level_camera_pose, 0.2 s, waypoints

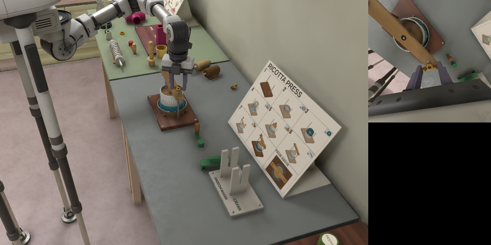R -18 805 1203, 0 100 -1, 98 0 -21, 36. Base. Camera 989, 0 63 78, 100 0 0
R496701551500600499598500479036 B500500500

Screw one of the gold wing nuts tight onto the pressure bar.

R496702551500600500598500479029
